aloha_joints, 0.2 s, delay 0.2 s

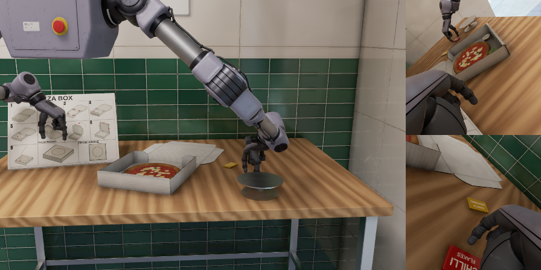R joints -21 51 61 -68 45 87, 316 -531 23, 0 0 -100, 84 54 0, 33, tips 15 14 124, 23 79 126, 5 44 74, -11 40 66, -27 37 59. L joints -28 40 119 -110 70 109, 225 211 133, 0 0 -100, -14 99 0, 49, tips 14 -3 124, 24 -90 126, 5 -43 74, -11 -40 66, -27 -38 59. Torso joints 567. Base. Camera -1065 -681 506, 94 23 -24, 24 -97 0
[-0.494, 0.706, 2.078, -1.923, 1.222, 1.894, 0.51, 0.014, -0.003, 0.124, 0.024, -0.090, 0.126, 0.005, -0.043, 0.074, -0.011, -0.040, 0.066, -0.027, -0.038, 0.059, -0.358, 0.884, 1.067, -1.179, 0.778, 1.512, 0.34, 0.015, 0.014, 0.124, 0.023, 0.079, 0.126, 0.005, 0.044, 0.074, -0.011, 0.040, 0.066, -0.027, 0.037, 0.059, 0.567, 0.000, 0.000, 0.000]

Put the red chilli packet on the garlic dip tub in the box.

[-0.495, 0.708, 2.078, -1.920, 1.221, 1.894, 0.50, 0.015, -0.004, 0.124, 0.024, -0.090, 0.125, 0.005, -0.043, 0.075, -0.011, -0.039, 0.066, -0.027, -0.038, 0.059, -0.327, 0.853, 1.026, -1.203, 0.789, 1.487, 0.33, 0.015, 0.015, 0.124, 0.023, 0.078, 0.125, 0.005, 0.044, 0.074, -0.011, 0.040, 0.066, -0.027, 0.037, 0.060, 0.567, 0.000, 0.000, 0.000]
